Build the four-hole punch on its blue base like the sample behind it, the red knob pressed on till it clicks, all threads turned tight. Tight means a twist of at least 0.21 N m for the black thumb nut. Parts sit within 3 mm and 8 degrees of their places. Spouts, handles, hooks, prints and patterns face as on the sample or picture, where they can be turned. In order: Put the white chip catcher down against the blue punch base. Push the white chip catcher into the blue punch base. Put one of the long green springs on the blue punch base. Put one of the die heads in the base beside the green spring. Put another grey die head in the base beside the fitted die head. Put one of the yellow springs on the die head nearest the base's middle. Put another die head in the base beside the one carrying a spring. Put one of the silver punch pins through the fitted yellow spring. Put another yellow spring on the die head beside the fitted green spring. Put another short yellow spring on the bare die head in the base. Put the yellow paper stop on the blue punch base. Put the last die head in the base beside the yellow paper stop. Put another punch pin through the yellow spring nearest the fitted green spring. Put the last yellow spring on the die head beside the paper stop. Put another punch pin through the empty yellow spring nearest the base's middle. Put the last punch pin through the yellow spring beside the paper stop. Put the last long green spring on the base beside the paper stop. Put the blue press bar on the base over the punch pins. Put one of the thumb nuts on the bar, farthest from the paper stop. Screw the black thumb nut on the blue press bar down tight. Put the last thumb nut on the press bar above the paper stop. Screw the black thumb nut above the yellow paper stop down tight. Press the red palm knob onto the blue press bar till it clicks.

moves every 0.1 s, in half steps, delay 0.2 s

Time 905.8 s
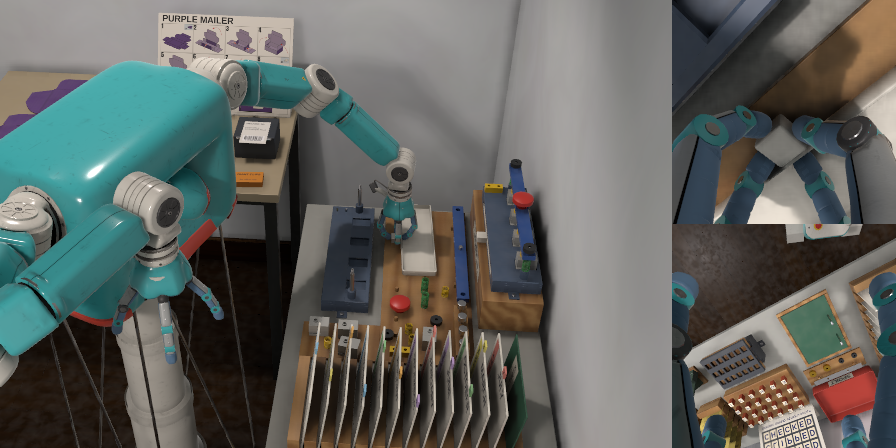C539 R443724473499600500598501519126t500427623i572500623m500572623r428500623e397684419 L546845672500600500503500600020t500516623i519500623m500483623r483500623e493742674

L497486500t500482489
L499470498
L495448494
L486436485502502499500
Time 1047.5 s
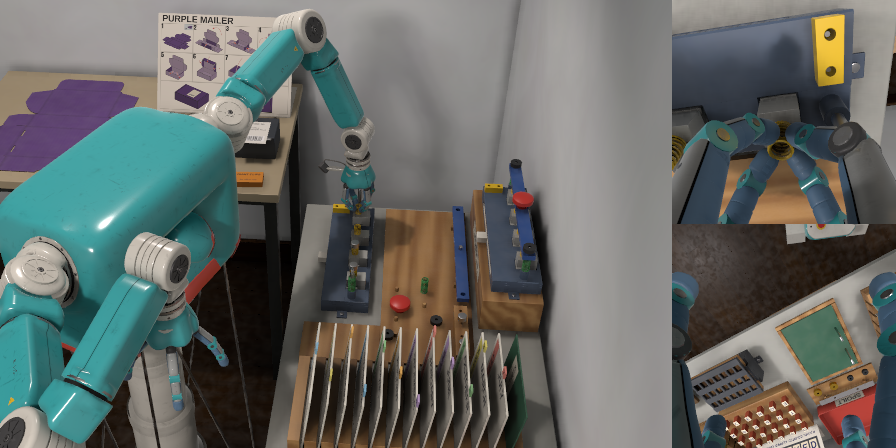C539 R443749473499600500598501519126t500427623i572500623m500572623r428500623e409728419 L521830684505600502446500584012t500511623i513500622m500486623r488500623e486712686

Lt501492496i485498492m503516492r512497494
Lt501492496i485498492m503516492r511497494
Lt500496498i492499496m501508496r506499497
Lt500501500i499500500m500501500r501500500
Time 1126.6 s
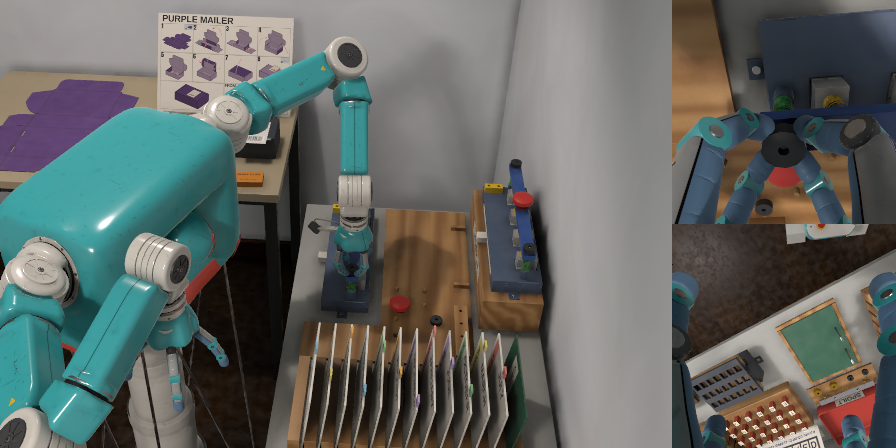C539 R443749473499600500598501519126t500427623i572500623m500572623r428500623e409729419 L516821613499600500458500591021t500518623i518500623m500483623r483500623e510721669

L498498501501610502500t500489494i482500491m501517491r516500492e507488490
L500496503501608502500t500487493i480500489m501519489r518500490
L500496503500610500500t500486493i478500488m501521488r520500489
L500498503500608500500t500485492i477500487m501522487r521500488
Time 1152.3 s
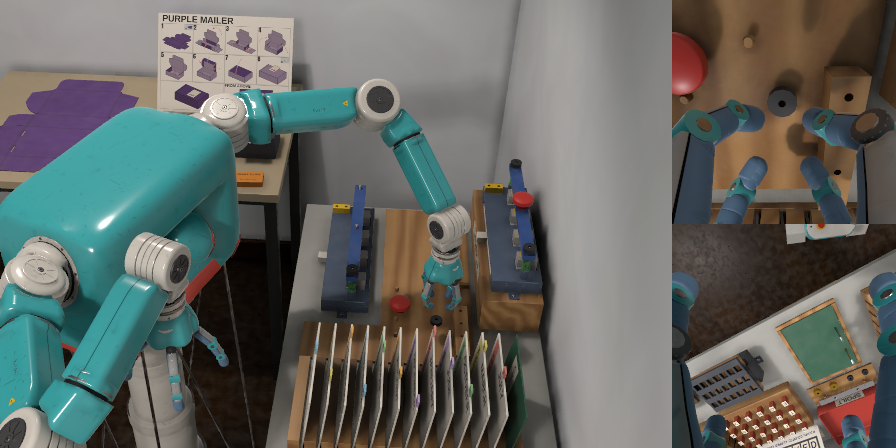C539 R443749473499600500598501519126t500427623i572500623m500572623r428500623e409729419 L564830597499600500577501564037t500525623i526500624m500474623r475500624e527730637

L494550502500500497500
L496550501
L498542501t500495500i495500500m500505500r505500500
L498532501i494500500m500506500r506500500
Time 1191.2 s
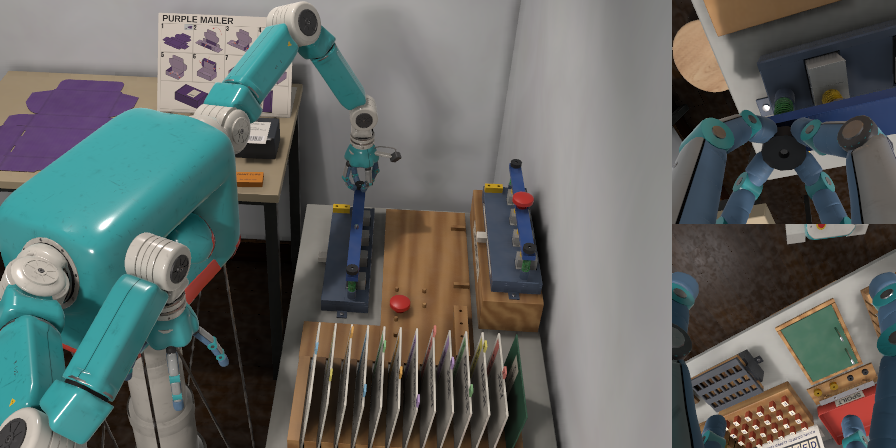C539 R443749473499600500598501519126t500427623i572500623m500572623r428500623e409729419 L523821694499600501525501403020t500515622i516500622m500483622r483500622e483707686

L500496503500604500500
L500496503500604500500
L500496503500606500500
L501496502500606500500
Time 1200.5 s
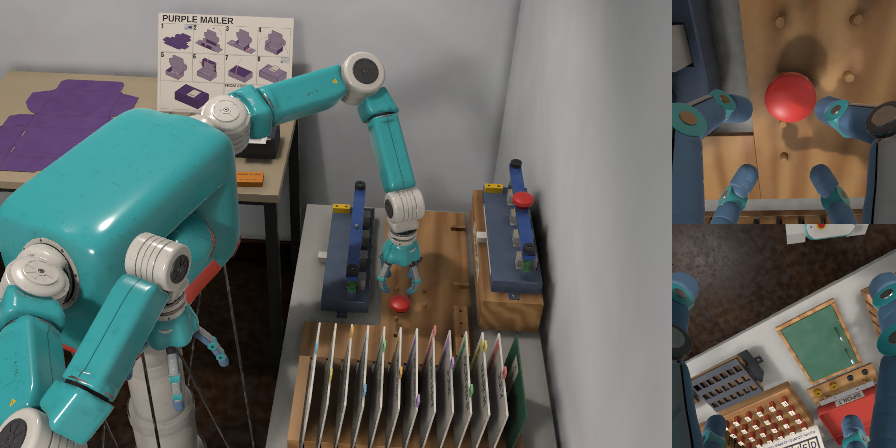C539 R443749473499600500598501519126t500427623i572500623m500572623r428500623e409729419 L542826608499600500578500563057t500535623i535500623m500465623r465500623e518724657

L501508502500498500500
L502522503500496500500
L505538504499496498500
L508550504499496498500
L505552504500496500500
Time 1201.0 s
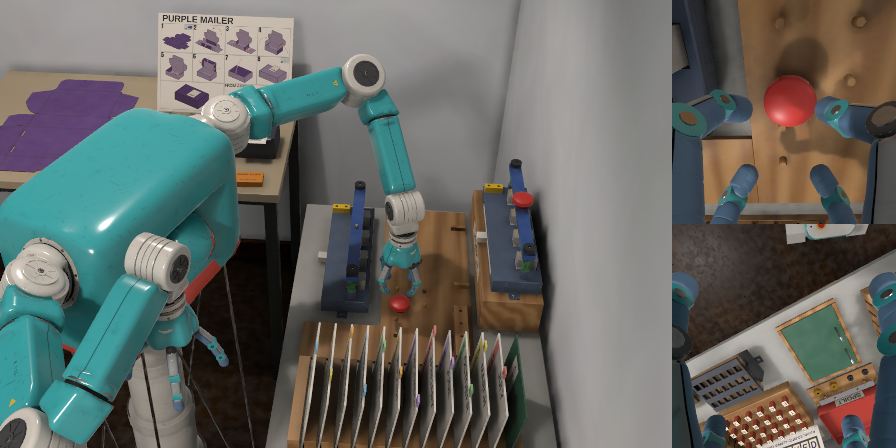C539 R443749473499600500598501519126t500427623i572500623m500572623r428500623e409729419 L542830608500600500576500565057t500535623i535500623m500465623r465500623e519728655

L501546502t500496500i496500500m500504500r504500500
L498532501i495500500m500505500r505500500
L498520501t500495500i495500500m500505500r505500500
Lt500496500i495500500m500505500r505500500
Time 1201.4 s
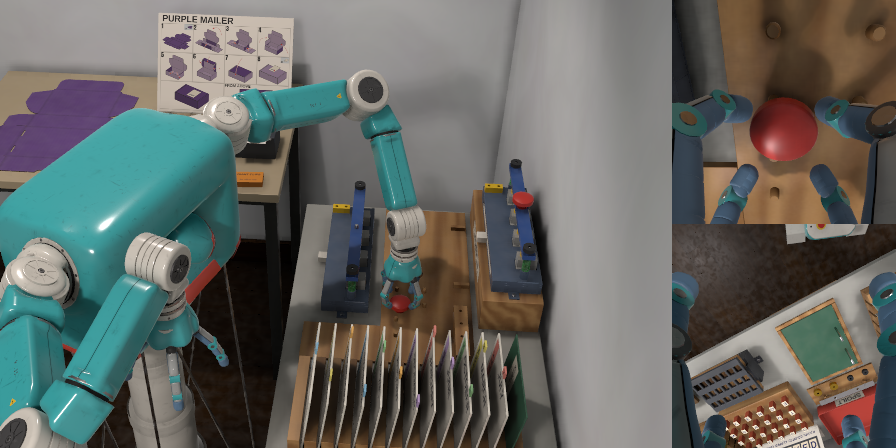C539 R443749473499600500598501519126t500427623i572500623m500572623r428500623e409729419 L543841609499600500575501566053t500533623i534500623m500467623r466500623e521735652

Lt500496500i495500500m500505500r505500500
Lt500496500i495500500m500505500r505500500
Lt500495499i493500498m500507498r507500498
L498498501t500485494i478500490m500523490r523500490
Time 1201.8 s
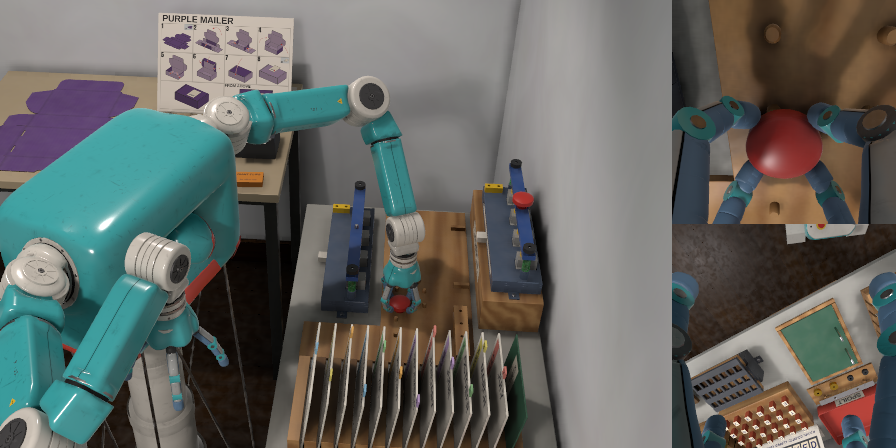C539 R443749473499600500598501519126t500427623i572500623m500572623r428500623e409729419 L543843609500600500575500566044t500529623i529500624m500471624r471500624e521735652

Lt500475488i465500480m500535480r535500480
Lt500473485i463500476m500538476r538500476
Li463500477m500537477r537500477
L499494498
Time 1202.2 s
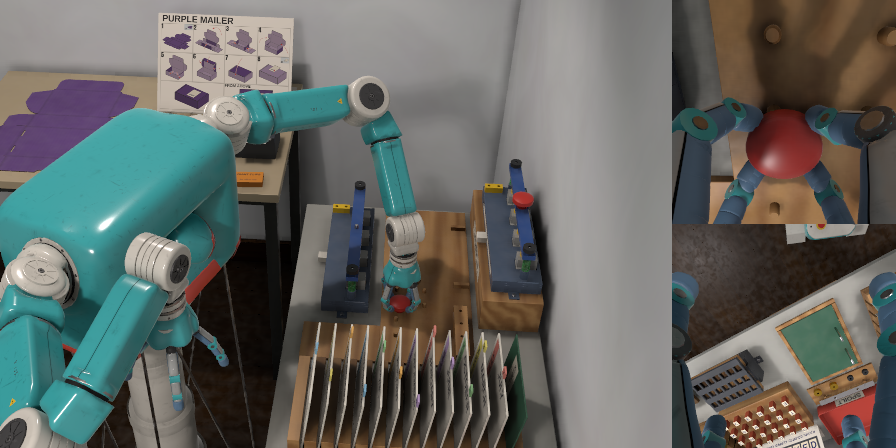C539 R443749473499600500598501519126t500427623i572500623m500572623r428500623e409729419 L543843609500600500575500566040t500527623i527500623m500473623r473500623e521735652

L500484500i464500478
L500470503
L491448512500496500500e491460522
L484430525500490500500
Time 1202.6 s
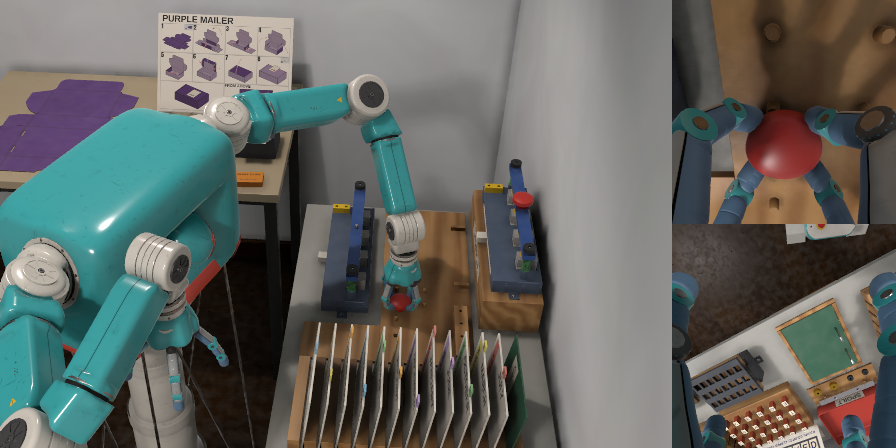C539 R443749473499600500598501519126t500427623i572500623m500572623r428500623e409729419 L543840609500600500575500566040t500526622i527500622m500473623r473500623e521734653

L473428548500480500500
L460436570500472500500
L454442579500468500500
L454442579500468500500
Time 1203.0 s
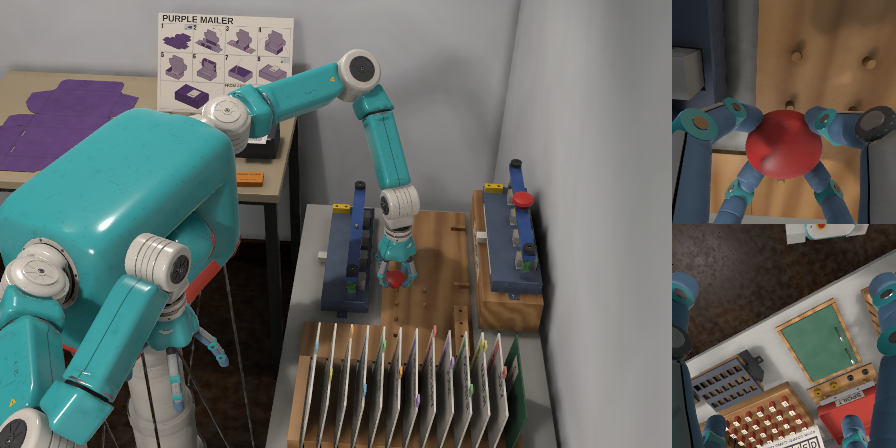C539 R443749473499600500598501519126t500427623i572500623m500572623r428500623e409729419 L538826619500600500565500576040t500526622i527500622m500473623r473500623e513722665

L456442578500468500500
L456442581498468501500
L454442579498468501500
L456444578501468502500
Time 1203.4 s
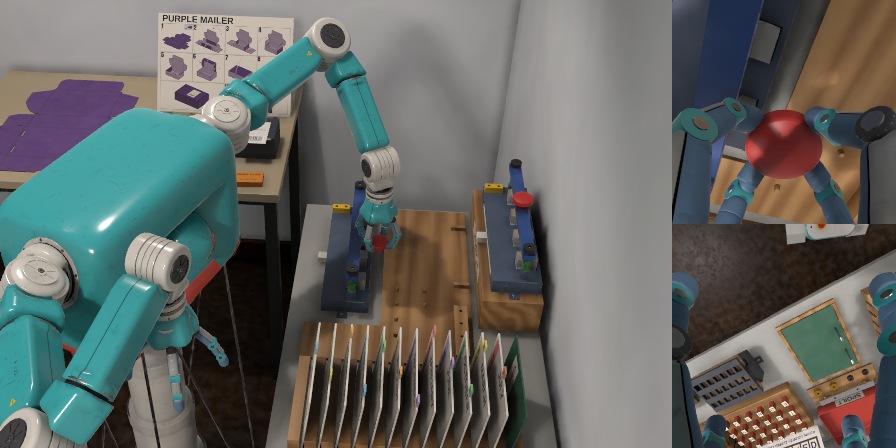C539 R443749473499600500598501519126t500427623i572500623m500572623r428500623e409729419 L528813636500600499544500590040t500526622i527500622m500473623r473500623e495712680

L461450572501470502500
L467464560500476500500
L479488536500486500500
L492510513
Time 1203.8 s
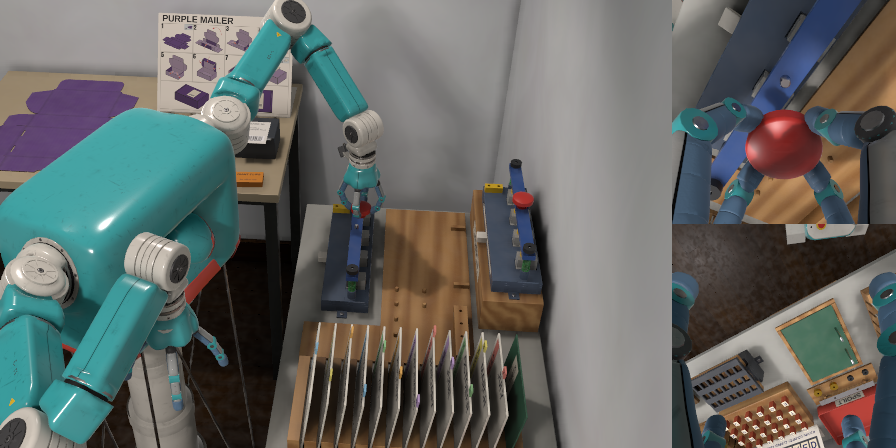C539 R443749473499600500598501519126t500427623i572500623m500572623r428500623e409729419 L520803652500600499523500597040t500526622i527500622m500473623r473500623e475706688

L500512503
hold
hold
hold
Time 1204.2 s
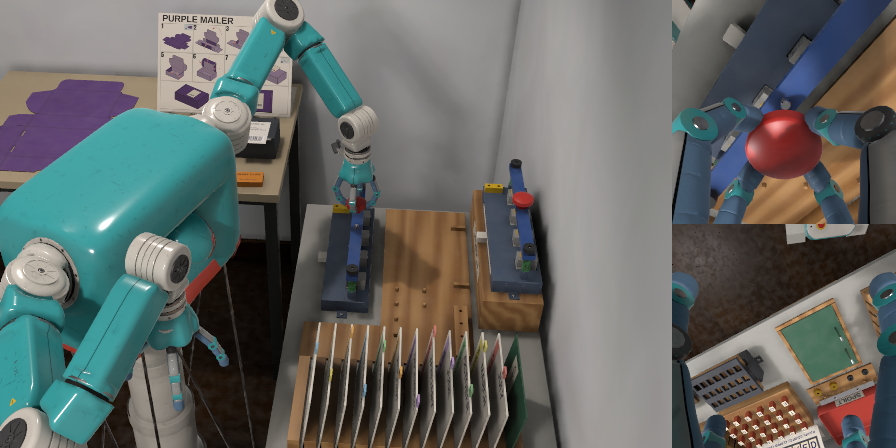C539 R444749473499600500598501519126t500427623i572500623m500572623r428500623e409729419 L519805653500600500521500598040t500526622i527500622m500473623r473500623e474706689

L500504500
L500512500
L500516500
L498516501
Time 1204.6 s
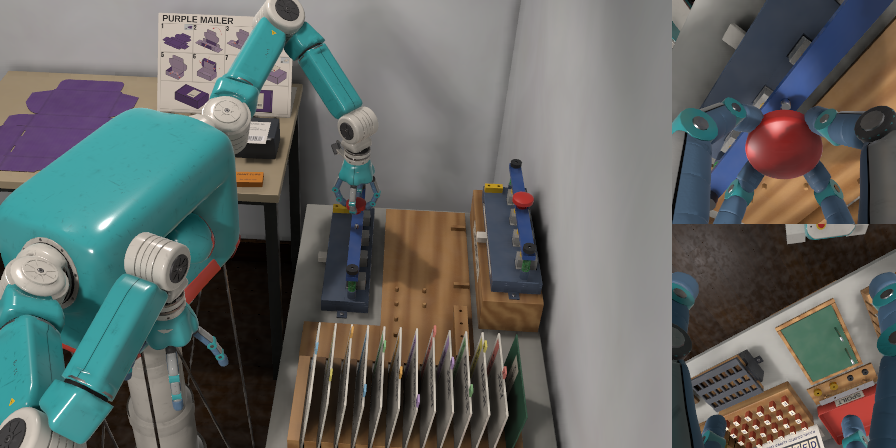C539 R443749473499600500598501519126t500427623i572500623m500572623r428500623e409729419 L519806653500600500521500598040t500526622i527500622m500473623r473500623e476706688

L498518501502498499500
L500518500
L500516500
L500516500
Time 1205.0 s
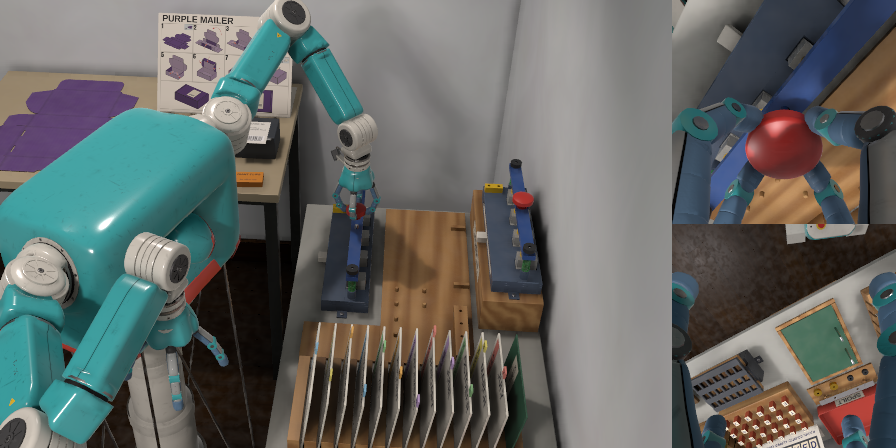C539 R443749473499600500598501519126t500427623i572500623m500572623r428500623e409729419 L519811653500600500520500598040t500526622i527500622m500473623r473500623e479707687

L498516501
L498514501
L500512500
L500510500
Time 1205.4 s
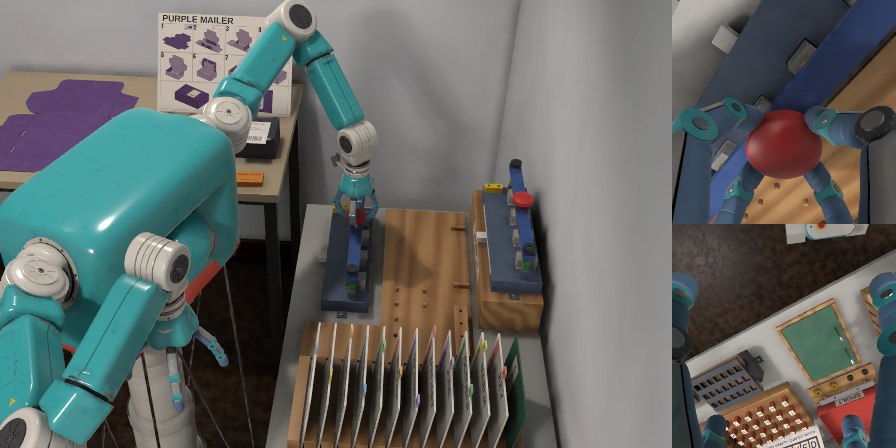C539 R443749473499600500598501519126t500427623i572500623m500572623r428500623e409729419 L519815653500600500521500598040t500526622i527500622m500473623r473500623e482708687

hold
L498500501
hold
hold
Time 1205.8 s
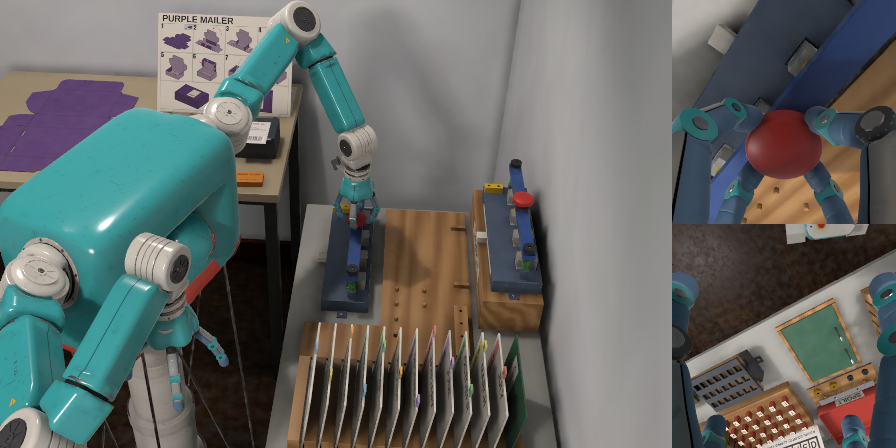C539 R443749473499600500598501519126t500427623i572500623m500572623r428500623e409729419 L519816653501600500521500598040t500526622i527500622m500473623r473500623e483709686

L498502501
L498506501
L498506501
L498506501
L498508501
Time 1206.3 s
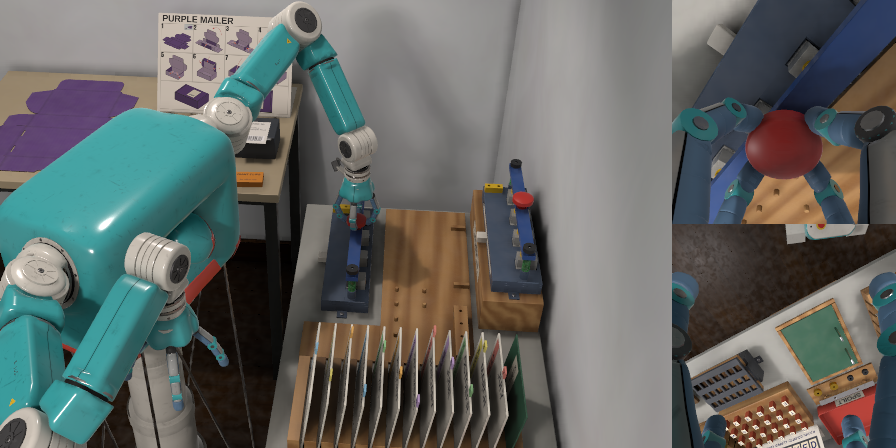C539 R443749473499600500598501519126t500427623i572500623m500572623r428500623e409729419 L519818653500600500521500598040t500526622i527500622m500473623r473500623e484709686

L498512501
L498514501
L498518501
hold
hold
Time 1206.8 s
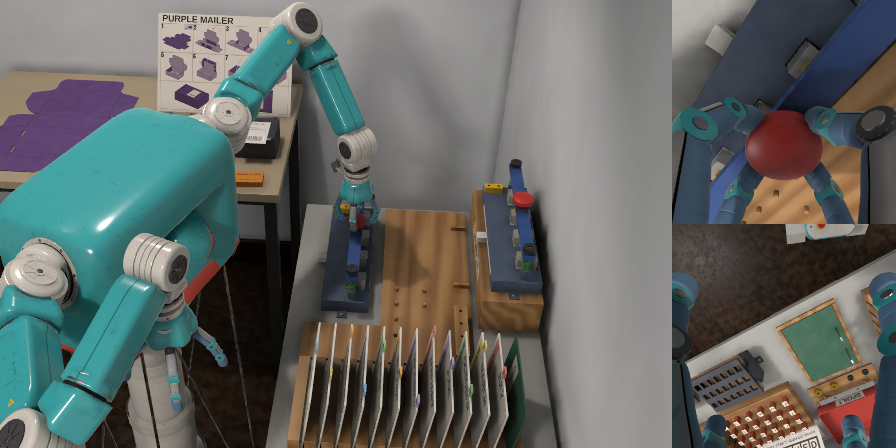C539 R443749473500600500598500519126t500427623i572500623m500572623r428500623e409729419 L519818653501600501521499598040t500527622i527500622m500473622r473500622e485710686

hold
L497510502
L497504502
L497498502
L497494502500500500500
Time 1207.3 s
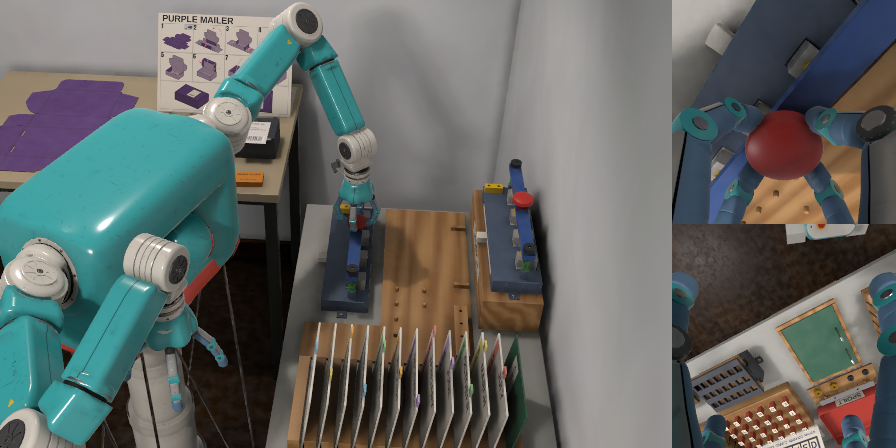C539 R443749473499600500598501519126t500427623i572500623m500572623r428500623e409729419 L519818653501600500521500598040t500527622i526500622m500473622r473500622e484710686

L497494502
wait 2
L497496502t500486494i480500491m500521491r521500491
L497498502t500499500i499500500m500501500r501500500
Lt500501500i501500500m500499500r499500500
Lt500502500i502500500m500498500r498500500
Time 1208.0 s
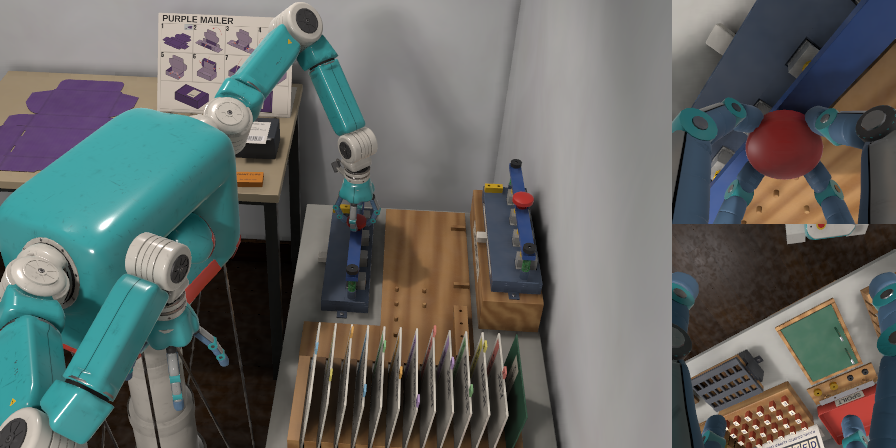C539 R443749473499600500598501519126t500427623i572500623m500572623r428500623e409729419 L519818653501600500521500598042t500527622i527500622m500472623r472500623e484710686

Lt500503500i503500500m500497500r498500500
L498496501t500505500i506500500m500495500r495500500
L498488501m500495500r495500500
L500476500t500504500i505500500m500496500r495500500
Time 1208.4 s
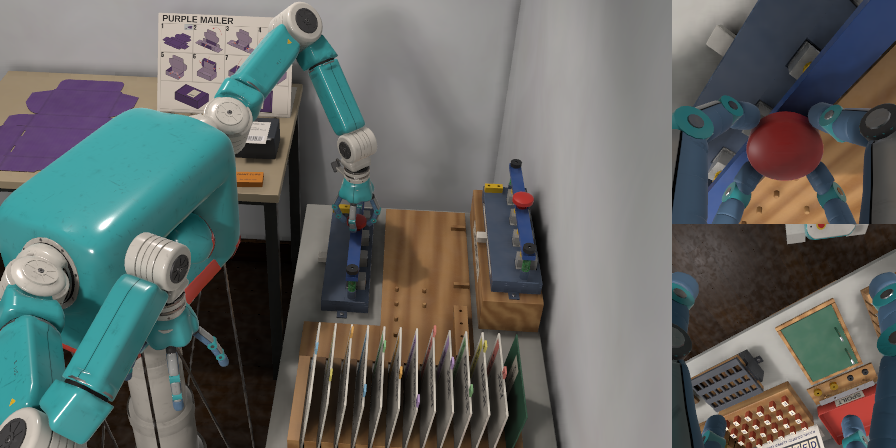C539 R443749473499600500598501519126t500427623i572500623m500572623r428500623e409729419 L519818653501600500520499598050t500531622i531500623m500468623r468500623e484709686

L503460500t500511500i511500500m500489500r489500500
L505450504r491500500
L509444506e462494513
L510444507e464496512
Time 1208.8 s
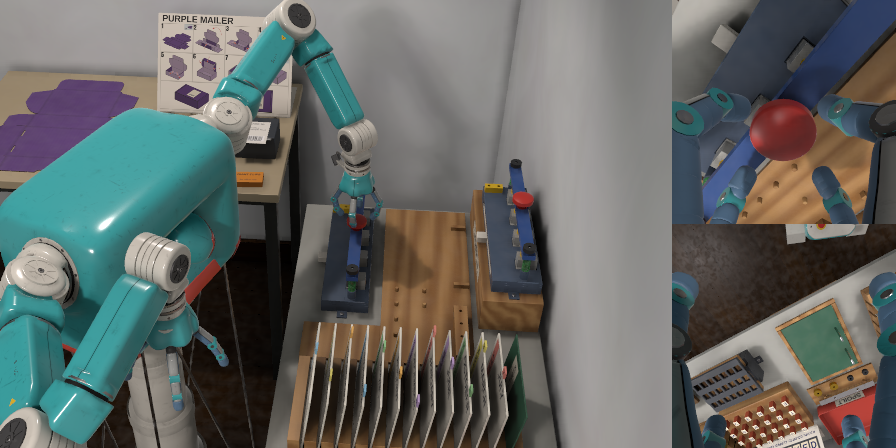C539 R443749473499600500598501519126t500427623i572500623m500572623r428500623e409729419 L519810654501600500520499598069t500541623i541500623m500459623r459500623e479707687

L513444508t500501501
L512448509
L510458507
L506472505
